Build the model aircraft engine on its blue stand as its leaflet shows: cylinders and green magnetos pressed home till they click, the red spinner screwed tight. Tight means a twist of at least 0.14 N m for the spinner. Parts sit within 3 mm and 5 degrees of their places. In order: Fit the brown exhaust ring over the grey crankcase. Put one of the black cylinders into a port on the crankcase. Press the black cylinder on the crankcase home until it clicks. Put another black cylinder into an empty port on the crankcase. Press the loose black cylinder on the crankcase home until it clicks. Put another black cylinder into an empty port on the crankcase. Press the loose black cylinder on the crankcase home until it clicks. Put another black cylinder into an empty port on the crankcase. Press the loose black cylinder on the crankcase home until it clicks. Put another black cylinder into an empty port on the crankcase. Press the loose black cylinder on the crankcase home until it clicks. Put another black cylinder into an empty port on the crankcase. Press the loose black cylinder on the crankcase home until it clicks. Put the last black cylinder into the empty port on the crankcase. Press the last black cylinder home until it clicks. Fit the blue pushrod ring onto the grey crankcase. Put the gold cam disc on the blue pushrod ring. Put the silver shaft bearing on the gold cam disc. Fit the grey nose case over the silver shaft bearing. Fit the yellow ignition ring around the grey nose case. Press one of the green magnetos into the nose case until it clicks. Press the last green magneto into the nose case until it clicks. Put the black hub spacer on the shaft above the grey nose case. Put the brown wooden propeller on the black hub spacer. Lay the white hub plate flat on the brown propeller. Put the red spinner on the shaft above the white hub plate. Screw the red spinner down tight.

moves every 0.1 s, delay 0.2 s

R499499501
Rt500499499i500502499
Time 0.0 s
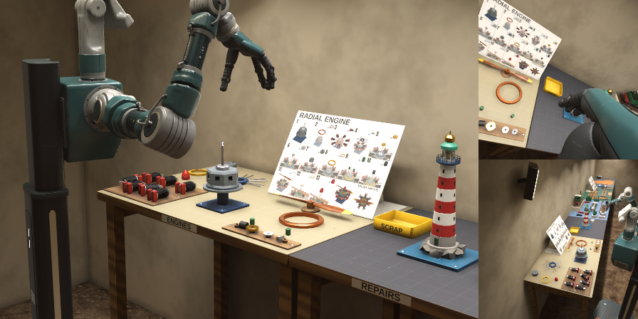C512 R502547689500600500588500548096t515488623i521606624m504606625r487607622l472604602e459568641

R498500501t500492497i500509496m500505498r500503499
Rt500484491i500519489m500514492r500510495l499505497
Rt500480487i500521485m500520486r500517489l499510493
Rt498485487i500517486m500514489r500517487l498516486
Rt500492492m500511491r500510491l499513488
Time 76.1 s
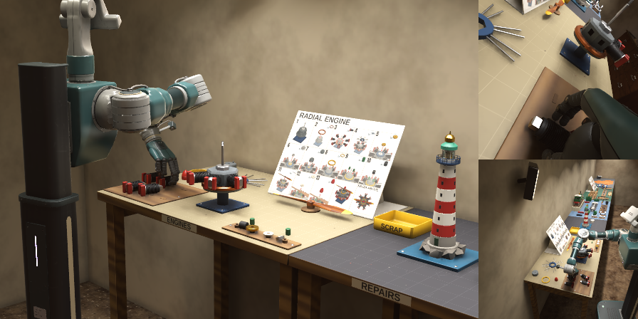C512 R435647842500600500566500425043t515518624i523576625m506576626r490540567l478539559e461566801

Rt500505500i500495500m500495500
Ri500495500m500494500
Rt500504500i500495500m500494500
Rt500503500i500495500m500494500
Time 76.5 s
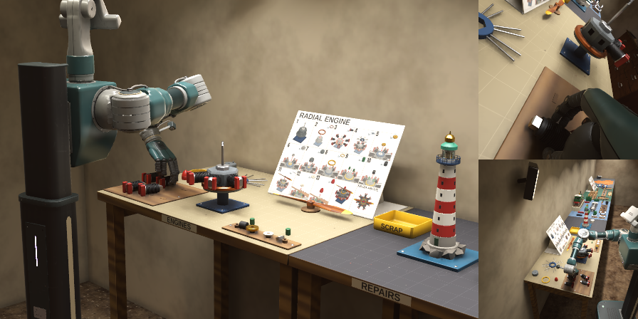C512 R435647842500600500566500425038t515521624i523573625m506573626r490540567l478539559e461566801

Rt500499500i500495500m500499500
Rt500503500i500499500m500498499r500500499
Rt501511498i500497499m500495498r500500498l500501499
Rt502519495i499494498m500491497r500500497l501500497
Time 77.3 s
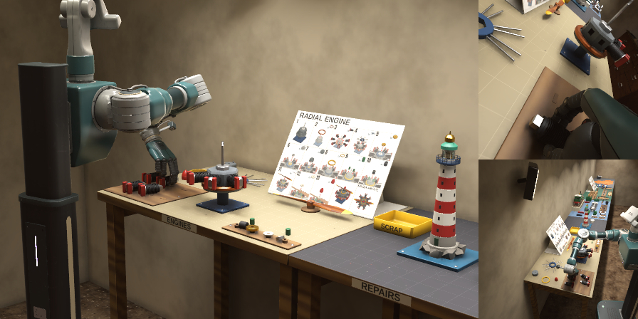C512 R435647842500600500566500425028t516525624i523568625m507568625r490540564l479539557e461566801

R502471497500502500500r500500497l500500498
R504463492500506500500
R510464482500515500500r500501497l500501498
R518472472500523499500
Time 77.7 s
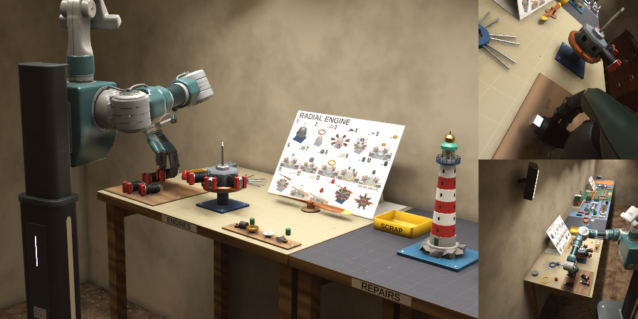C512 R436638842500600500564500423028t515525624i523568625m506567625r490540560l479540554e463563800

R522480467499528500500
R522485466499529500500r499501499l500501499e532486473
R521487466500529500500e529480471
R520488466500529500500
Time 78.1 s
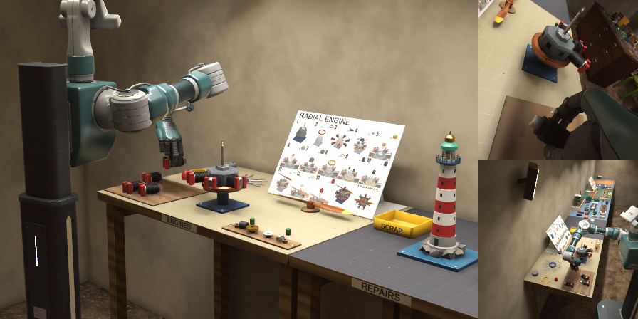C512 R444627830499600500535500406028t515525624i523568625m506567625r490541557l479541552e475556792

R521488465499529500500r500501499l500500499
R521488466499529500500
R521488466500528500500
R520491467500528500500
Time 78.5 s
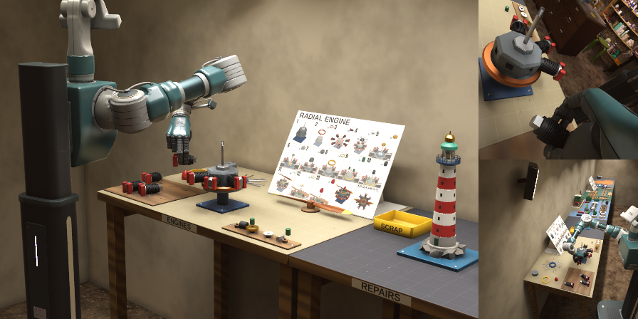C512 R452623817500600500498500400028t515525624i523568625m506567625r490542557l478542551e488549777

R518502470499526500500
R515514475499521500500
R508520485499513500500
R502519494
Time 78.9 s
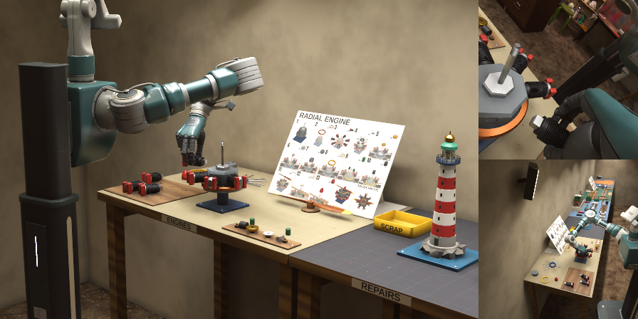C512 R463621802499600500454500411028t515525624i523568625m506567625r490542556l478542551e500549758

R499511499
R499503500
hold
hold
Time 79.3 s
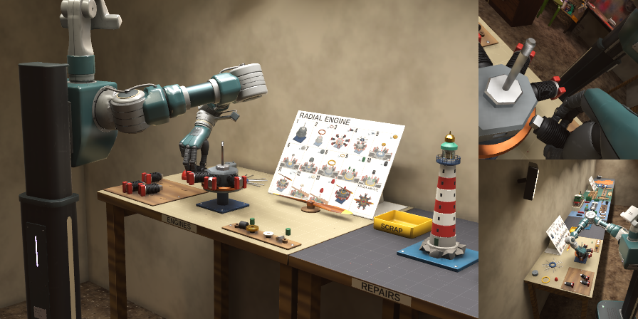C512 R464627800499600500448499415028t515525624i523568625m506567625r490542556l478542551e503553754

R502501496501498500500
R506502493501497500500
R509501492
R509500493500499500500
R505499495
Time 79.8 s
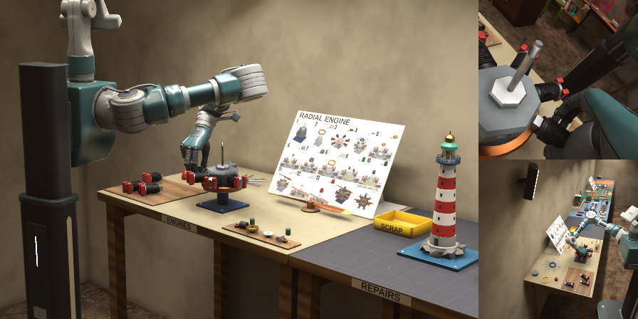C512 R466628798499600501450500414028t515525624i523568625m506567625r490542556l478542551e504553752

hold
hold
Rt501515497i499493499m500492498
Rt500505499i500498499m500497499
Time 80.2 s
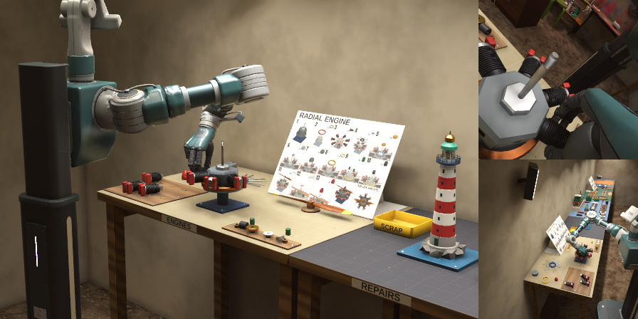C512 R469628797499600501450500413028t514524624i523567625m506567625r490542556l478542551e505553750

Rt500499500i500501500m500501500
Ri500502500
R499500500t501499500i500502500m500502500
Rt501499500i500502500m500503500
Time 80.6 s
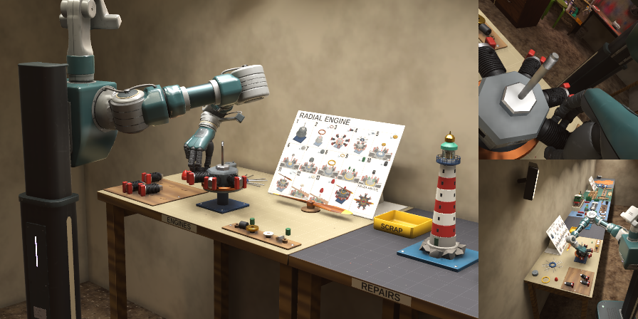C512 R469628797499600501450500413030t514523624i523568625m506568626r490542556l478542551e505553749

Rt501495500i500506500m500507500r500499501l500499501
Rt501494500i500506500m500507500r500497503
Rt500496500i500505500r500499506l501498505
Rt500498500r500499505l501499504
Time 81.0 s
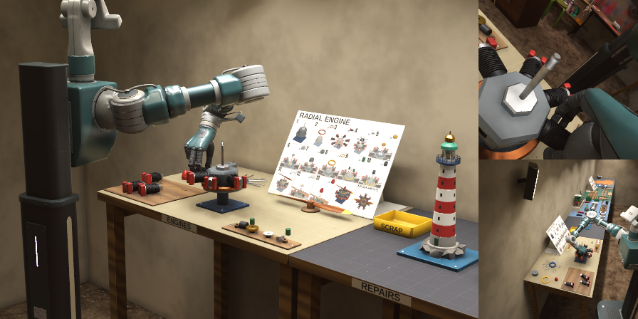C512 R469628797499600500450500413037t514520624i523572625m506572626r490542556l478541551e505553749

R498499500
R492499504499500499500r500500502l500500502
R484499509499501497500r500500502
R476499515498502495500r500500502l500500502
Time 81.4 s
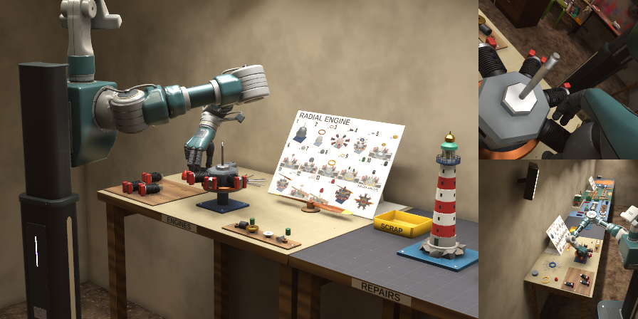C512 R469628797499600500450500413045t515516624i523576625m506577626r490540562l478540555e505553750

R472499518497503494500r500500502
R479499521497502494500r500500502l501500502
R491499520497501494500
R504499513497501496500
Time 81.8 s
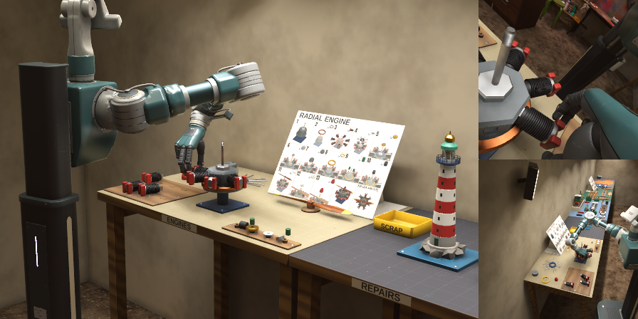C512 R460628802505600497448500414046t515516624i523577625m506577626r490540565l478540558e501552760

R512500505498501497500l500500501
R515500497
R515500491
R517501488i502500501
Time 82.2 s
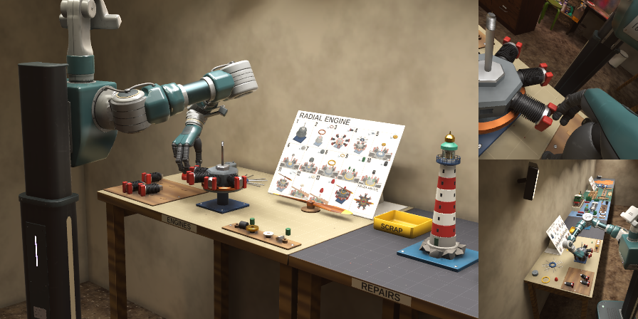C512 R461628808511599493447500415046t515516624i523577625m506577626r490540566l479539559e497552767

R519502487i505499501m501500500
R517502489i508498501
R515503489i510498501
Ri511497501
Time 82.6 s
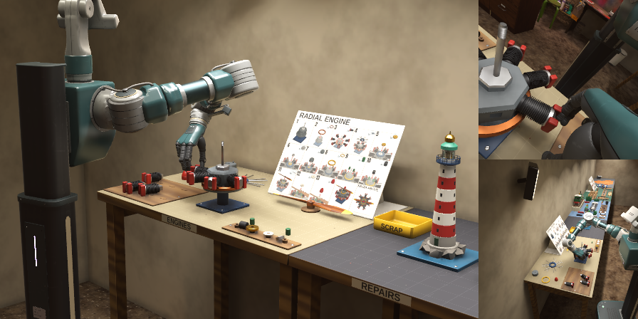C512 R463627807511599493445501416047t515516624i517578625m505577626r490540566l479539560e499552763

hold
Ri512496500
Ri513495500
R513504489t500502500i511499500m501498499
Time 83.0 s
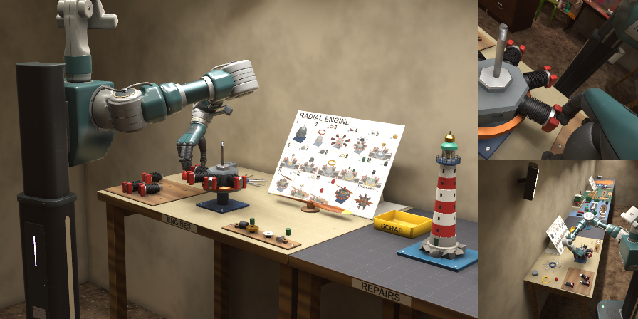C512 R463627807510599494443501418047t515516624i516579625m505577626r490540566l479539560e499552762

R506504493i509498500
R498502499i508498501m501498500
R489493505499494499500i507498501
R481484512500493500500i505502501m501500500e485490521
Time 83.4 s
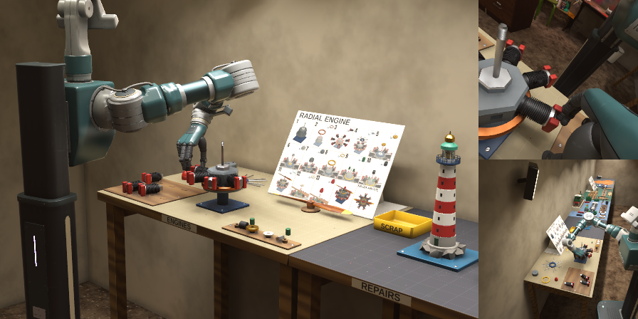C512 R463627807511599493443501418046t515517624i517579624m505577625r490540566l479539560e499552763

R474476522501485501500t501507499i503499499m500497499r500500499l500500499
R469476530501476502500t501500500i501498500m501500500r500501500l501500500
R467489536501469502500t500498500r500500501
R467504539501466503500m500501500r500500501
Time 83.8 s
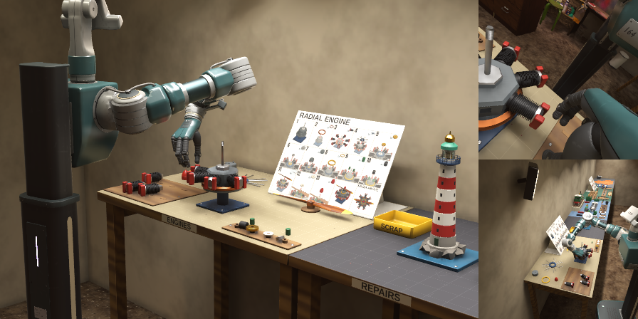C512 R458621812511599494452500412043t515519624i523579625m506575625r490540566l478539559e494549770

R467512540500465504500
R467513540500464504500
R466512539500464504500e451510535
R467512539500464503500e452517531
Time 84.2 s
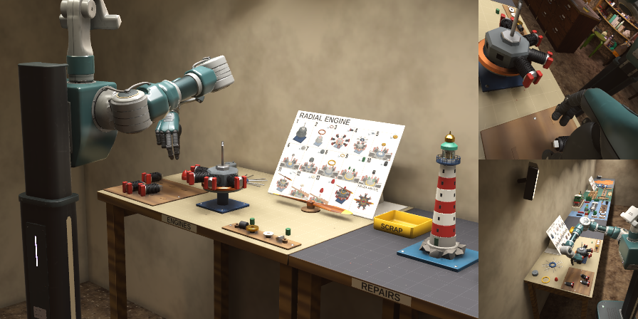C512 R443621829508600499498500400043t515518624i524576626m506575625r490540566l479539560e476551789

R468512539500465503500e457527525
R470512537499468503500e459530520
R477509529499475502500e466520513
R484506519500483501500e476512508
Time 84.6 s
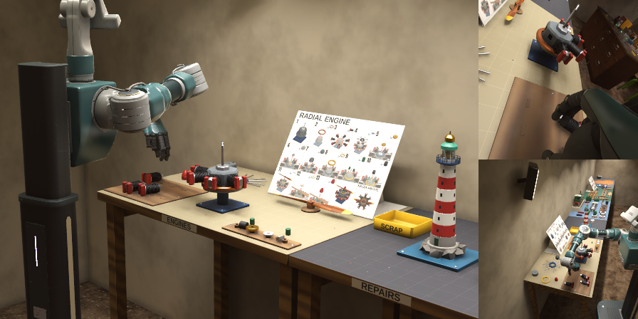C512 R428626846502600501549500413043t515517624i524576626m506575625r490540566l479539560e457559802

R492503509501491501500e489508504
Re498504501
hold
R501500499
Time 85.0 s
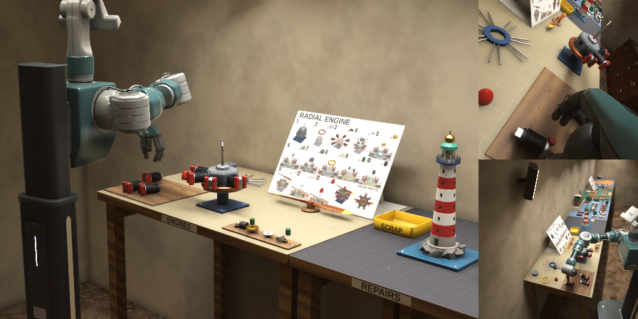C512 R420629855500600500571500430043t515517624i524576626m506575625r490540566l479539560e446565806

hold
hold
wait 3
R501506499
R501513499500499499500
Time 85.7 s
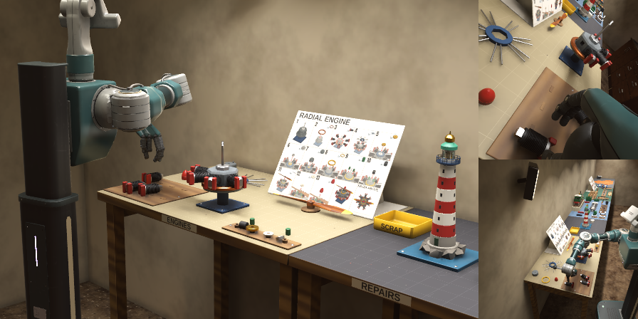C512 R421629855499600500571501430043t515517624i524576626m506575625r490540566l479539560e446566806

R501521498
R500525498500499500500
R499526499e499527499
R499524499e498530499
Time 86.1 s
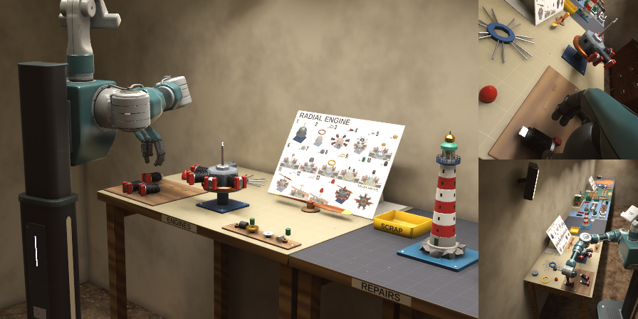C512 R422634855500600500572500431043t515517624i524576626m506575625r490540566l479539560e446568806

R500521498e498522499
R500515499
R499508499
R499502499
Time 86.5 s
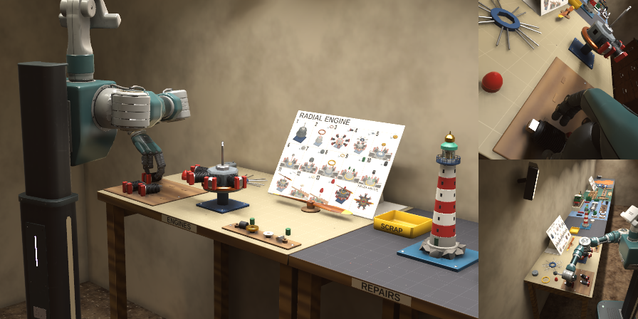C512 R422644855500600500572500431043t515517624i524576626m506575625r490540566l479539560e445578806

hold
hold
Rt500503501i500497500m500498501
Rt500505501i500494500m500496501
Rt500505500m500495500
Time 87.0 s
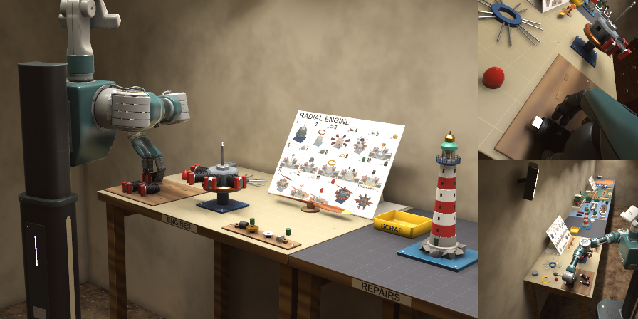C512 R421647855500600500572500431043t515518624i524576626m506575625r490540566l479539560e445579806

Rt500506500i500494500m500494500
Rt500506500i500494500m500494500
Rt500500499i500494500m500495500
Rt500505499i499497499m500498499r500500499
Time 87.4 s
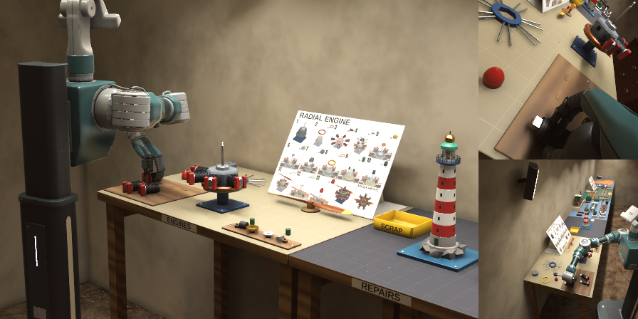C512 R421647855500600500572500431032t515523625i524570626m506570625r490540566l479539560e445579806

Rt501515496i499495498m500496497r500500497l500500498
Rt502523494i499493498m500493497
Rt502522494i499491498m500492497r500500497l500500497
R499498499i499490497m499490497r500500497
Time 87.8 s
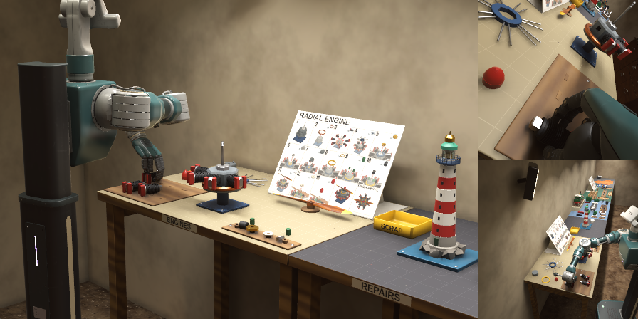C512 R422647855500600500572500431029t515524624i524568625m506568625r490540565l479539558e445579806

R499492499i498489497r500500497l501500498
R500483499r500500497l501501498
R504470497500504499500r500500497l500501498
R508462493500509499500
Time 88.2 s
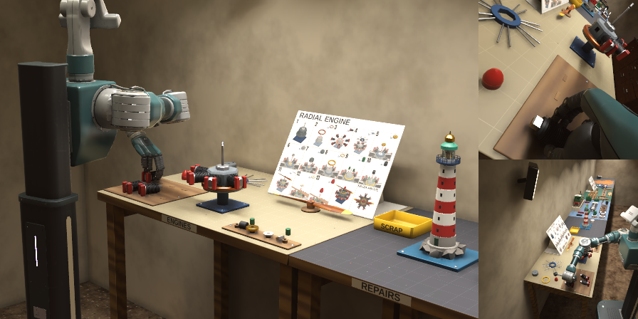C512 R421645855500600500572500431028t515525624i523568625m506568625r490540561l479540556e445579806

R516467487500518500500r500501497l500500498
R524477481500525500500
R528487479500529500500l500501498e531486488
R528491479500530500500e530482486
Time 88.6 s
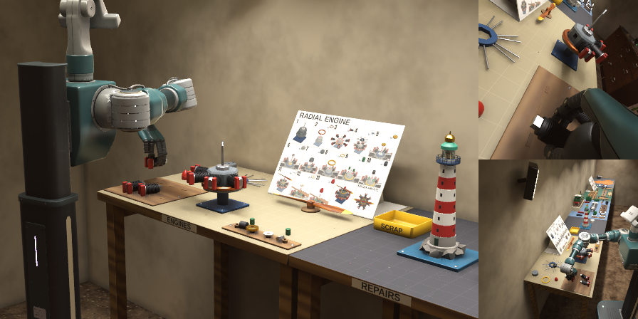C512 R426631851500600500558500418028t515525624i523568625m506568625r490541558l479540553e451569805

R527492478499530499500r499501499l500501499e527478485
R527492478499530499500e530485482
R527492479500530500500e534494479
R527493479500530500500r500502499e536499475
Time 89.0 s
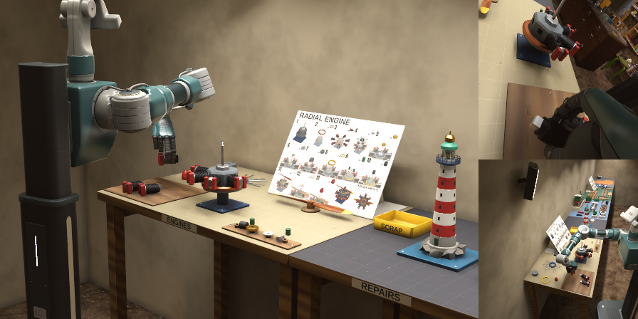C512 R439627842501600500517500402028t515525624i523568625m506568625r490541556l478542551e464561799

R527493479500529499500e536502472
R526492479499529499500
R526492479499530500500
R526492479500530500500
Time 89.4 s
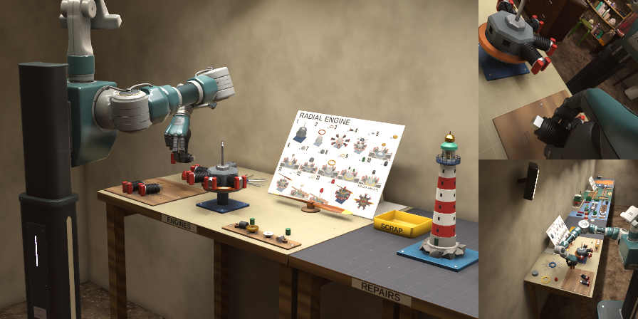C512 R451624834502600499474500404028t515525624i523568625m506568625r490543556l478542551e480559788

R526493479500529499500
R526493479499529499500
R525493480499530500500
R526492480500530500500
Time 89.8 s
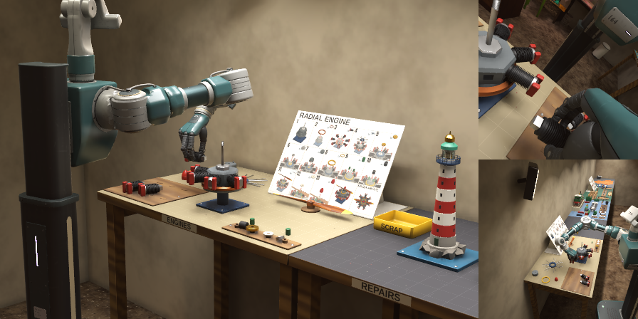C512 R463621825501600498435499424028t515525624i523568625m506568625r490543556l478542551e494558773

R526493479500529500500
R526495479499529499500
R523506481499527499500
R520516484500523500500
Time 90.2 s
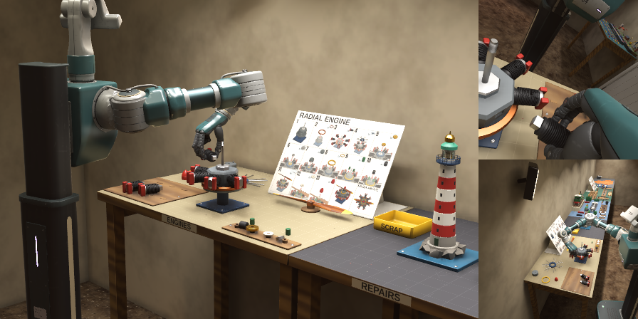C512 R475619816500600497408499460028t515525624i523568625m506568625r490543556l478542551e504557755

R512522490500515500500
R504520496
R499512499e500502501
hold
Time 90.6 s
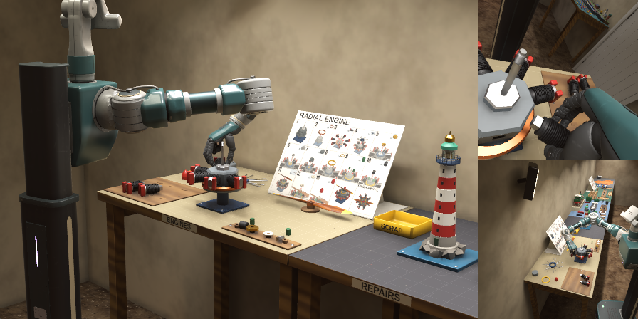C512 R483625811499600497401499488028t515525624i523568625m506568625r490543556l478542551e508560741

hold
Rt501520495i500489497
hold
hold
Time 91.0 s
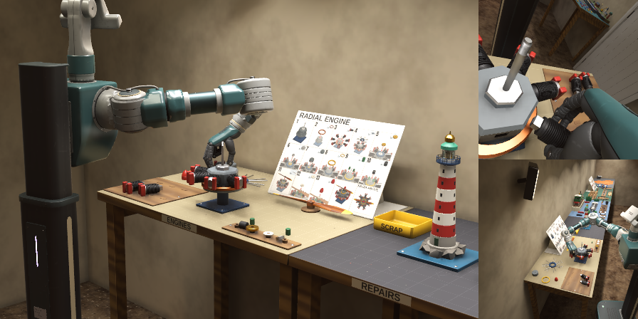C512 R483627811499600497401499487028t515525624i523568625m506568625r490543556l478542551e508561741

R498499500
hold
R498499500
R498499500
hold
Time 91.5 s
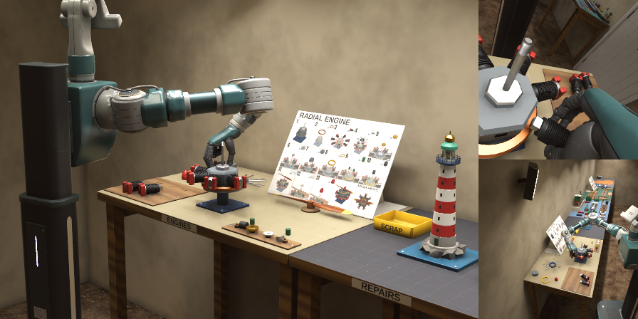C512 R482627811499600497401499487028t514525624i524567625m506568625r490543556l478542551e508561741

hold
R499500494501502500500
R499501489502503500500
R499500486
R499499488
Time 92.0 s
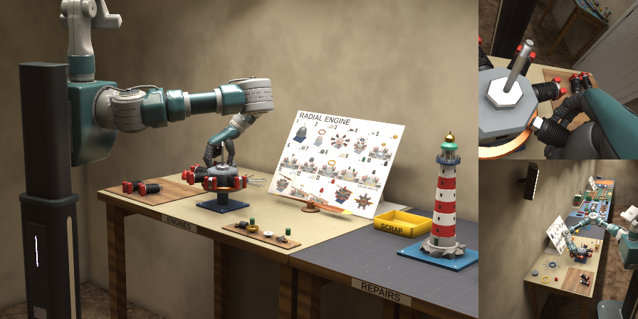C512 R482627810499600497401499488028t514525624i524567625m506568625r490543556l478542551e508561740

R499499493
hold
Rt504520494
hold
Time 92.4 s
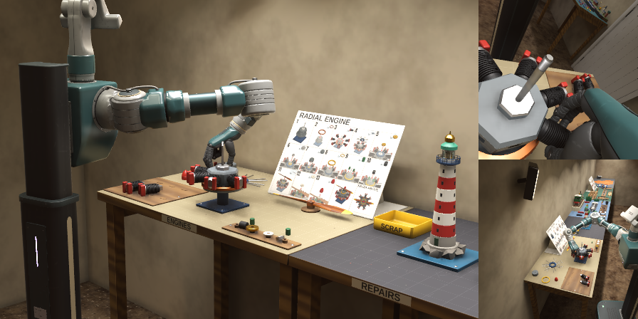C512 R483628806499600499401499490028t514525624i524567625m506568625r490543556l478542551e509561735

Rt503516496i498493498m500493497
Rt501505499i499498499m500498499
Rt499500500i500501500m500501500
R498500499t500499500i501501500m500501500
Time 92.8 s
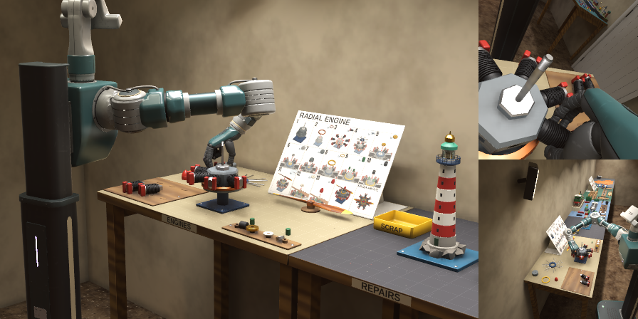C512 R483628806499600499401499490028t514524624i524567625m506568625r490543556l478542551e509561734

Rt500499500i501502500m500502500
Rt501498500i500502500m500503500
Rt501495500i500506500m500505500r500499501l500499501
Rt501493500i500507500m500507500r500499502l500500503
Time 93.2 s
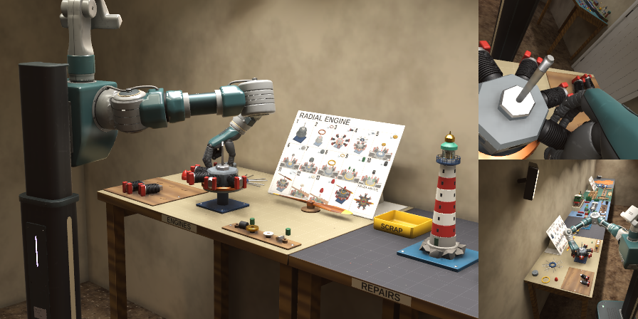C512 R483628806499600498401499490033t513522624i524569625m506570625r490543556l478542551e509561734

Rt501496500i500506500r500498506l500499504
Rr500499504l501497504
R499499501r500499506l501498504
R498499507499500499500r500499505l501499504
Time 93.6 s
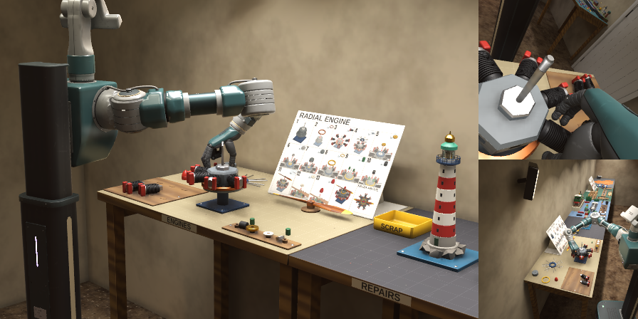C512 R483628806499600498401499490046t514516624i524577625m506577625r490541560l478541555e509561734

R497499516498500499500
R496499527496499499500r500500502
R497499533495499499500i499500500
R503499529495499499500
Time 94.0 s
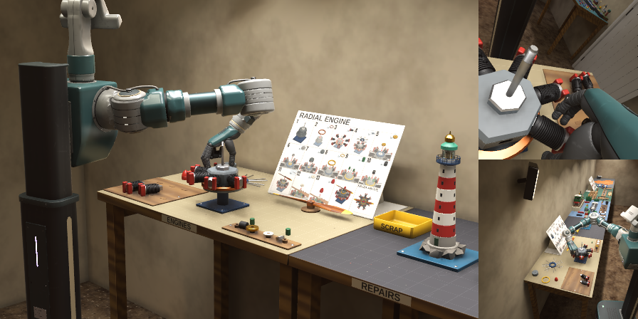C512 R482628809500600497401499490046t515516624i524577625m506577625r490540565l479539559e509561739

R510499518495500499500
R513499504496500499500
R511499493497500499500
R506499485
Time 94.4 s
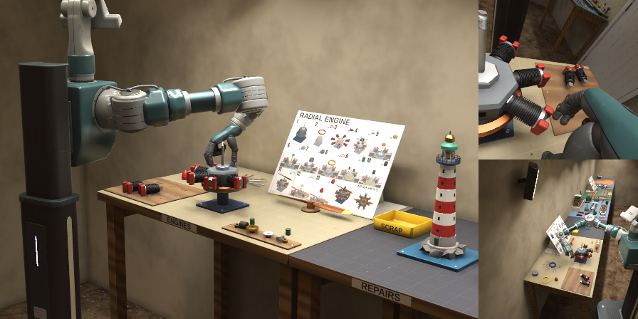C512 R485627821501599488401499489046t515516624i523577625m506577625r490540566l479539559e505561754

R503499481i501500500
R502501478i502499500
R502502476i505499501
R502502479i507497501
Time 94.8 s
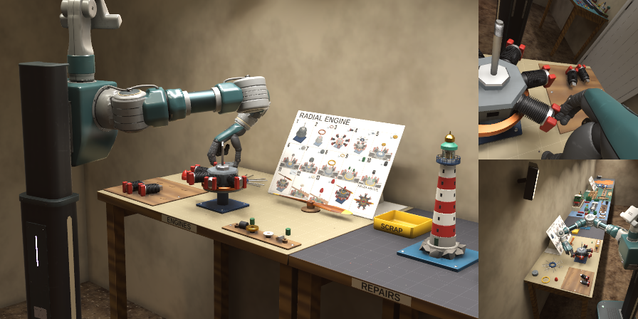C512 R487627818501599488400500490047t515516624i518579625m506578625r490540566l479539559e505561751

R501503481i510498501
Ri511497501
Ri512497500
Ri513496500
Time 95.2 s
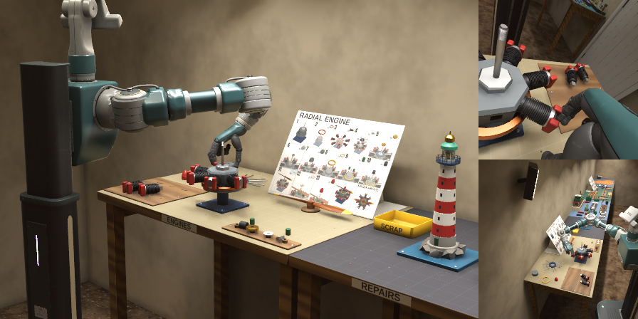C512 R487626817501599489400500493047t515516624i516579625m505578625r490540566l479539559e507561747

Ri514496500
R500503483t500502500i512499501m502498500
R499503491i509498501
R498502500
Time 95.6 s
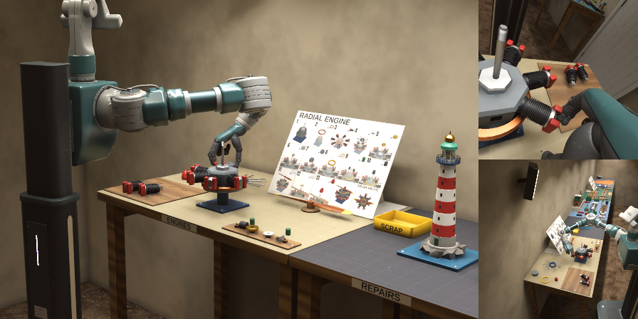C512 R487626816501599489400500494047t515516624i516579625m505578625r490540566l479539559e507561746

R497495511i507498500e490498529
R495485518499493500500t500501500i506502500m500499500
R483475516500484500500t501507499i503498499m500497499r500500499
R470475509501474500500t501500500i501498500m500499500r500500501
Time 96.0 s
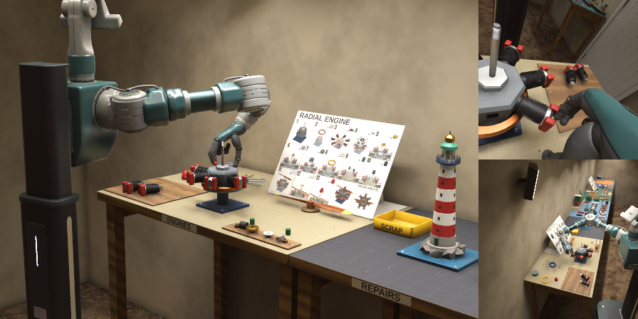C512 R487625819501599487400500491044t515518624i522578625m506576625r490540566l479539559e505560751

R461487502502468501500t500498500r500500501
R459500497502466501500
R459507494502465502500m500501500
R458509494502464502500
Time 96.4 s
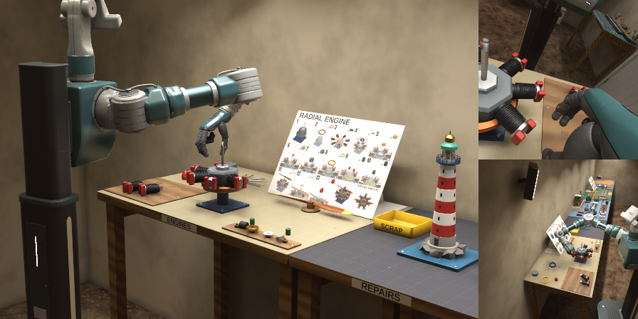C512 R477617822505599489408500461042t515519624i524576625m506575625r490540566l479539559e500556761

R458509494502464502500
R458508495501465502500e482499526
R459508495501465503500
R459508495501465503500
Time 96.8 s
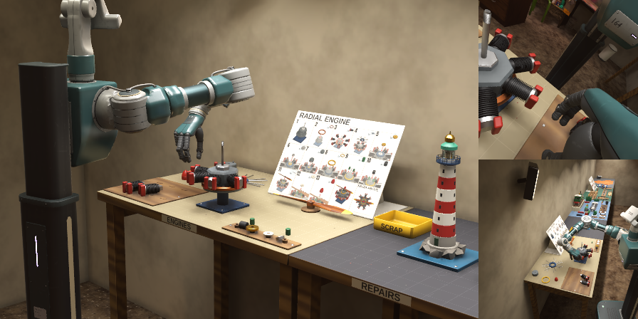C512 R459621820507600496441500419043t515518624i524576625m506576625r490540566l479539559e495557771

R459509495500465503500
R459508495500465503500e471492528
R460508495500466503500e469488526
R463507495500469502500
